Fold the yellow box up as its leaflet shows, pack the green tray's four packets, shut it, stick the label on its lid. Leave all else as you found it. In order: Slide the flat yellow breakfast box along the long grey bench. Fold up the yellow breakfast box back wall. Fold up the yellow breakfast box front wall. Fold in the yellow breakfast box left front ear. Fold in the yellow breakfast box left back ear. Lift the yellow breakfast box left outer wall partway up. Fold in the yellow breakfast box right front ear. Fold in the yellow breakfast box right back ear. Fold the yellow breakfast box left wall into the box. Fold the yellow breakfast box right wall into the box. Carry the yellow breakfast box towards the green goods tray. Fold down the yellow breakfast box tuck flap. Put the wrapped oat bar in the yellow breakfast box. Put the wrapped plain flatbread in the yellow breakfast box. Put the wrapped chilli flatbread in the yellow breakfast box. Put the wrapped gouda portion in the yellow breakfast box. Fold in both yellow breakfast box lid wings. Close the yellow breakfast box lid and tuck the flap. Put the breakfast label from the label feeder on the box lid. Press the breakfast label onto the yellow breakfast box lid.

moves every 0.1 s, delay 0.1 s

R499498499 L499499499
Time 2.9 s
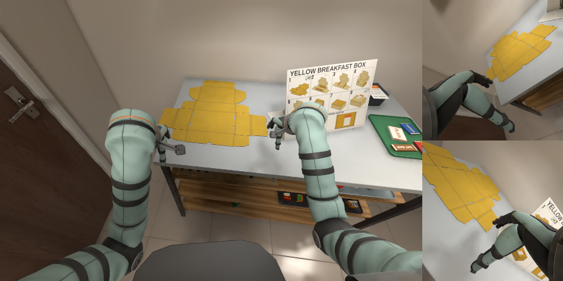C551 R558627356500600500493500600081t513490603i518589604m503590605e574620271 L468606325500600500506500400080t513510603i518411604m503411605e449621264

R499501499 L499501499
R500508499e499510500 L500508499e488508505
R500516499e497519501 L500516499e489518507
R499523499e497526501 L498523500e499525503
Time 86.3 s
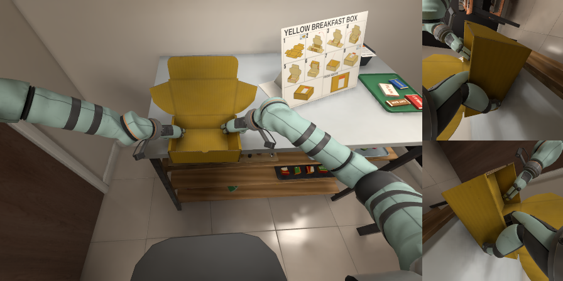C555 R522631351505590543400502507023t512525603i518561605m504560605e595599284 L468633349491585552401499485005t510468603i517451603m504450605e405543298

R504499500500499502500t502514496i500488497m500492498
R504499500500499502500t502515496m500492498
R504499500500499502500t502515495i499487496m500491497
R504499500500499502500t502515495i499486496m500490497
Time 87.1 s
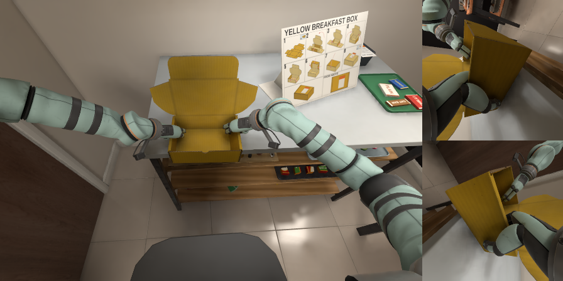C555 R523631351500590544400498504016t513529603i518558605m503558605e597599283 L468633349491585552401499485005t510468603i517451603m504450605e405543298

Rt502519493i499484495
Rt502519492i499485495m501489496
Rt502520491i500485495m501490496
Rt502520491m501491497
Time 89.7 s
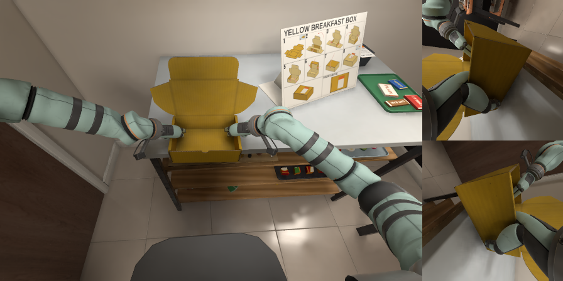C555 R524633352503586552400500506005t510532603i518549604m504550604e597603280 L468633350491585552401499484005t510468603i517450604m504450605e405543299

R502505501e498506495
R502504501t504512496e498505496
R501504501i500495498
hold
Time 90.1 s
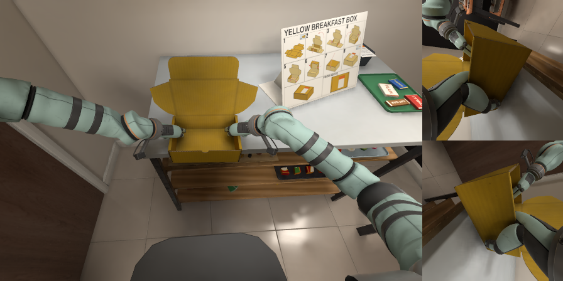C555 R524633352504586552400500506005t511533603i518549604m504551604e597603279 L468633350491585552401499484005t510468603i517450604m504450605e405543299

hold
R501501500t504515494i499493498m500495498 L499499499t505482492i500504498m500507497
R501496501 L499494499t506481492i500505498
R501489501t504516494i499491497m500494498 L500487499m500508497
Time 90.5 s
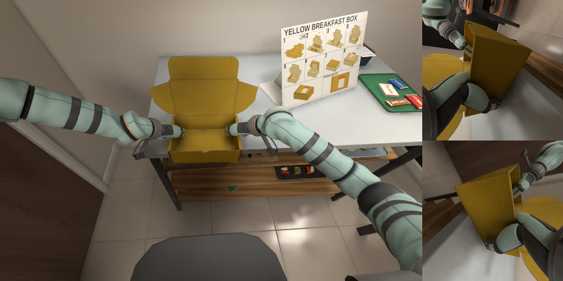C555 R524633351504585552400501506005t511533603i517550604m504551605e597603279 L468633349491585552401499485005t510467603i517450604m504449605e405542298

R501482500501499500500m500493498 L500480498501499499500t504484494i500504499m500508497
R500475499501498500500t503510496i500494498m500495498 L500475496t504487495i500503499m500508497
R499473500500497500500 L499473496500498500500t504485494i500505499
R499476501m500495498 L499476497500498500500t504483493i500506498m500509496
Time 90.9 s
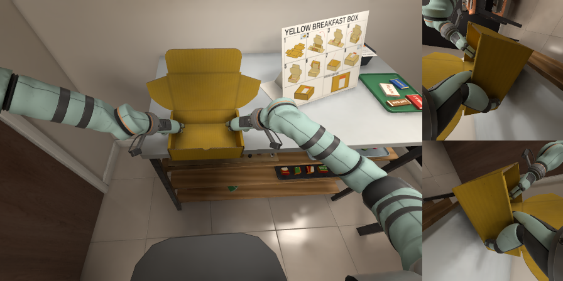C555 R524623351502585553400501503005t511533603i517550604m504551605e599598282 L468623348491585552401500483005t511467603i517450604m503449606e404533296

R500482501500499500500t502510496 L499482498500498500500t504485494i500505499
R500490501 L500490499t504483493i500506498
Rt502511496 Li500507497m501510496
Rt502510496
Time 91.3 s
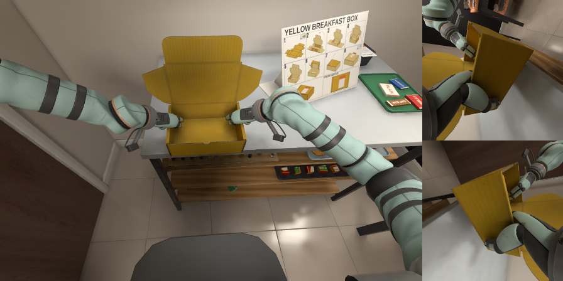C555 R524619352502585553400501502005t511533603i517550604m503551605e599595284 L468618348490585552402500482004t510466603i518450604m503449606e405528294

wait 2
Lt503488495i500502499m500508497
R501499498 L499499498
Lt503487495i499503499
Rt502511496 Lt503486494i499506498m500509496
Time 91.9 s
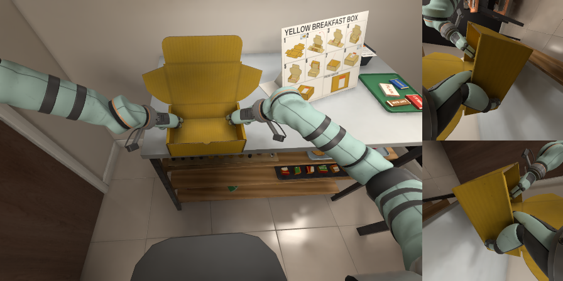C555 R524619352502585553400501502005t511533603i517550604m503551605e600595284 L468618348490585552402500482005t511466603i518449604m504448606e405528294

Rt503513495i500492497m500494498 L499498499t503484493i499507498m500510496
Rt503515495i500491497m500493498 Lt503483493i500508498
Rt503516494m500493497 Li500507498
Rt503515494i499490496 L499499499 B500498500
B501493500
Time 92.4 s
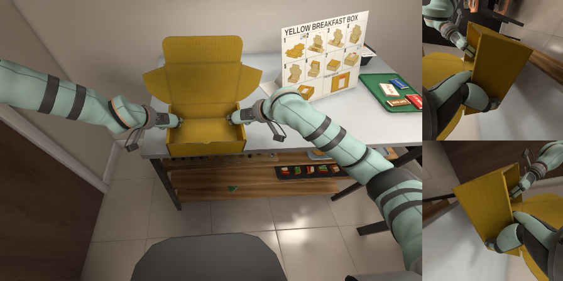C555 R524619352502585553400501502004t511533603i518550604m503551605e600596284 L468618348490585552402500482004t510466603i518450604m504448606e405528294

B502486500
B503478500
B505471500
B506464500
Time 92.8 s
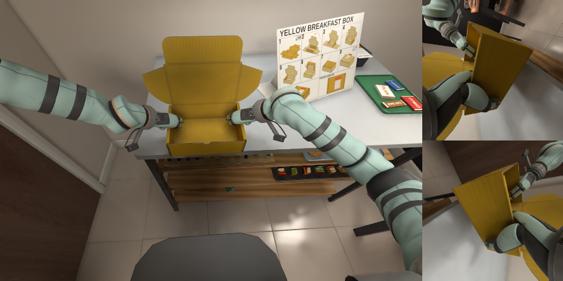C555 R524619352502585553400501502004t511533603i517550604m503551605e601596284 L468618348490585552402500482004t511466603i518450604m504448606e406528295

B507458500
B508452500
B509446500
B509442500
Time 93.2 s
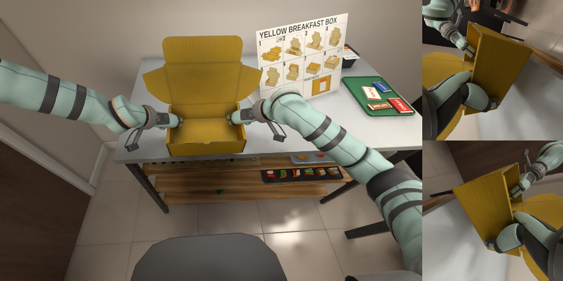C555 R524619352502585553400501502004t511533603i517550604m503551605e597596283 L468618348490585552402500482004t511466603i518450604m504448606e402528294

B510438500
B511435499
B511432499
B511431500
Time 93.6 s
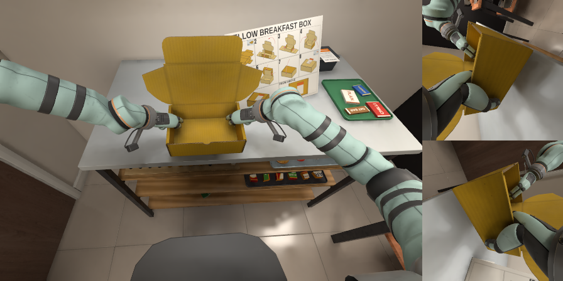C555 R524619352502585553400501502004t511533603i517550604m503551605e600596284 L468618348490585552402500482004t511466603i518450604m504448606e405529294

B511430500
B511430500
B511431500
Rt502515493 B511433500
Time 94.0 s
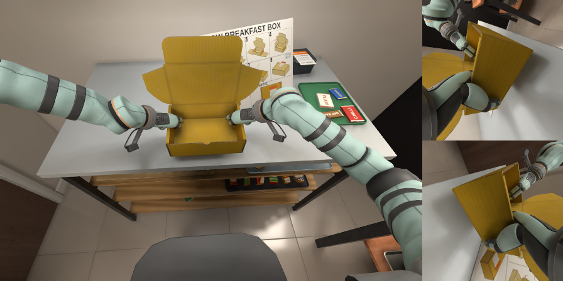C555 R524619352502585553400501502004t511533603i517550604m503551605e596596283 L467618348490585552402500482004t511466603i518450604m504448606e401528294

B510435500
B510439500
B509443499
B508448499
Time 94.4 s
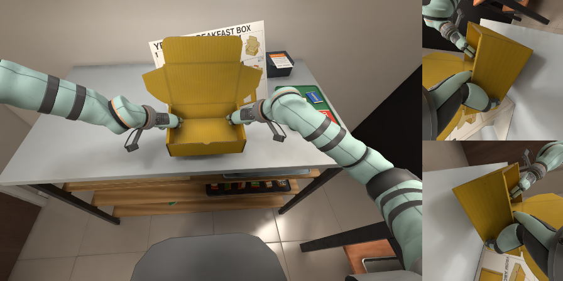C555 R523619352501585553400500502004t510533603i517550604m503551605e596596283 L467618348490585552402500482004t511466603i518450604m504448606e400528293

B508453500
B507459500
Lt503484493m500511495 B506466500
B504473500
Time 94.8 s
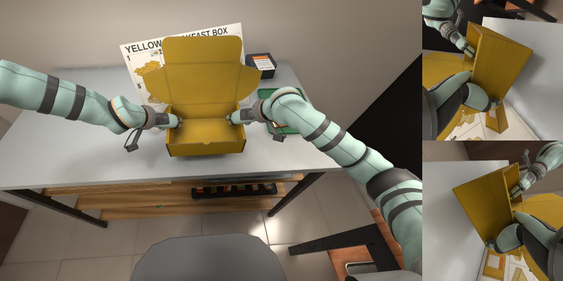C555 R523619352501585552400500502004t510533603i517550604m503551605e597596283 L467618348490585552402500482004t511466603i518450604m504448606e401528294

B503480500
B502487500
B501494500
hold
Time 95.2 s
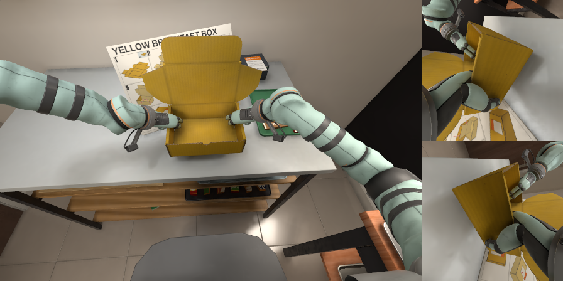C555 R523619352501585553400500502004t510533603i517550604m503551605e598596284 L467618348490585552402500482004t511466603i518450604m504448606e403529294

hold
hold
hold
hold
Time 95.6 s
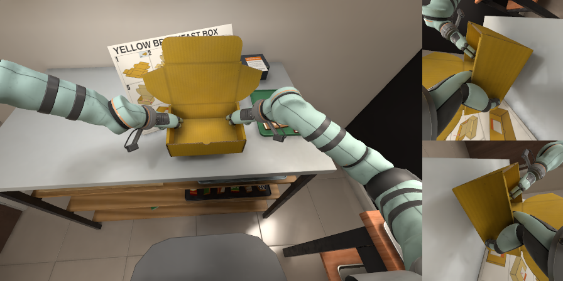C555 R524619352502585553400501502004t510533603i517550604m503551605e600596284 L468618348490585552402500482004t511466603i518450604m504448606e405528294

R504502500t502514494m501492497 L504502500
R506506502 L507506501
R509512503t501512495i500492497m501494497 L508512503
R510517504t501509497i500495498m500495498 L509517503
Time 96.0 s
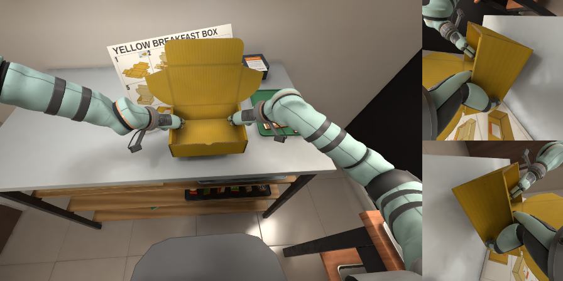C555 R525621353502585553400501502004t510533603i517549604m504551605e600596283 L469621348490585552402500481004t510466603i518450604m504449606e406530296

R509519503500499500500t501510496i500494498 L508520503
R507519502t502512496i500492498m500494498 L506519502
R504515501t502514495i500491497m500493498 L503515500
R501511499t502515494i499490496m500493497 L501511499
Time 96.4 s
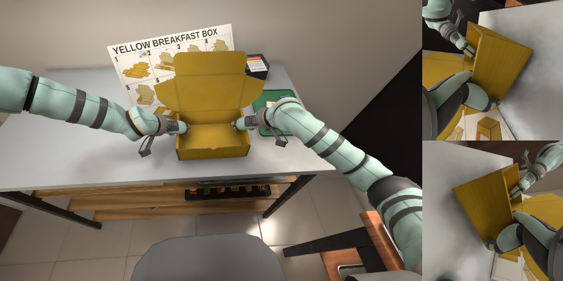C555 R529630354501585552400500501005t510533603i518550605m503551605e600598280 L473629350490585552402500482004t510466603i518450604m504449606e408538299

R500506498 L499506499
R500503499t502512495i499493497m501494497 L499503499
R500501499t502514494i500492496m501493497 L500503499
Rt502515494i500491496 L500504499
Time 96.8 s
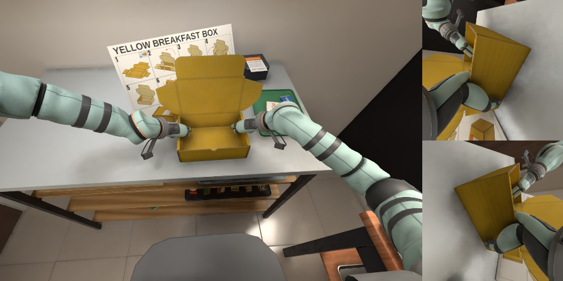C555 R529633354501585552400500501005t510533603i517549604m504551605e600600279 L473633350490585552402500481004t511466603i518450604m504449606e409542299

hold
L499503499
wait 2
Rt501508498i500495499m500496499
R500498500t500499500i500499500m500499500
Ri500501500m500501500
Rt500499500i500502500m500502500
Rt500498500i500502500m500502500
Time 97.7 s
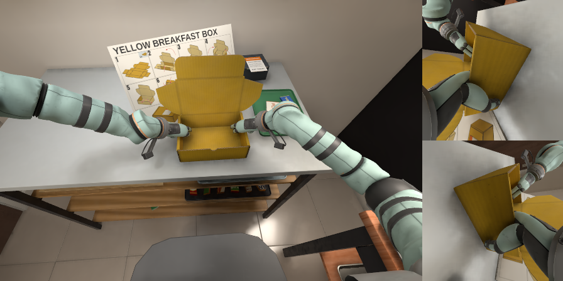C555 R529633355501585552400501501008t510531604i518551604m504552605e600600280 L473633350490585551402500481004t510466603i518450604m504449606e409543300

R500498499t500497500i500503500m500503500
R500494496t501490500i500508500m500507499
R500488492t502490501i500508501m500506500
R500480487
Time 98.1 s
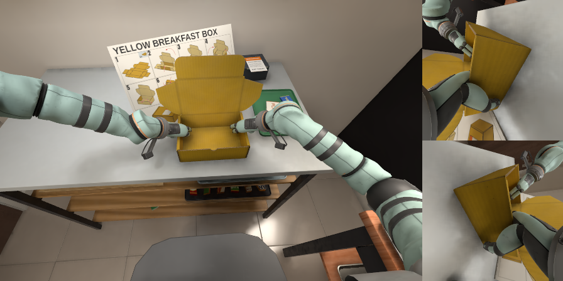C555 R529631354501585552400501502019t510525604i518556604m504557605e600599280 L473633350490585551402500481004t510466603i518450604m504449605e409543300

R500475484t502496501i500502501
R500478486t501498500
R499483491500501501500t501499500e504497499
R497482497499505503500e499500501
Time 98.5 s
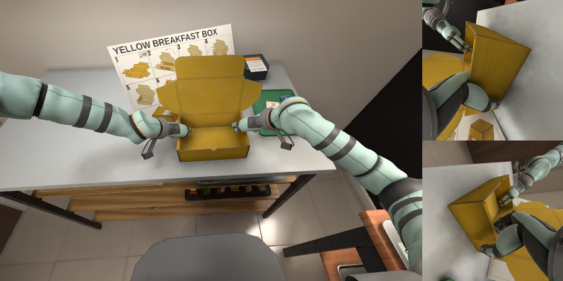C555 R529622348501585553400500502028t512519605i518560606m504559605e604596279 L473633350490585551402500481004t510466603i518450604m504449605e409543300

R494477502498511505500
R490467506497518508500
R486457509497524511500
R485453510497526513500
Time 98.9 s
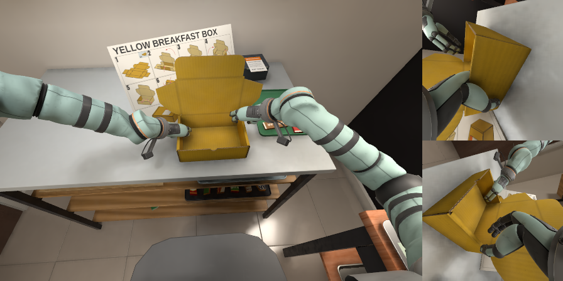C555 R526611349504587549403491523028t512519605i518560606m504559605e603596281 L473633350490585551402500481004t510466603i518450604m504449605e409543300

R485452509496527513500e477496523
R485452509496527513500e473493526
R485451509496527513500e471488528
R485451509496527513500e468483528
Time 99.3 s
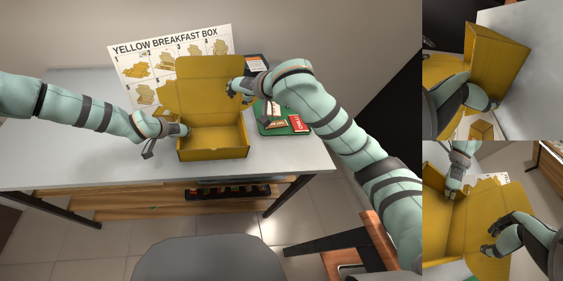C555 R520590353505591542423476560028t512519605i518560606m504559605e594593291 L473633350490585551402500481004t510466603i518450604m504449605e409542300

R485452509497527513500e466480528
R485452509497527513500e464476527
R485453509496527513500e461474526
R486458511496526512500e460474521
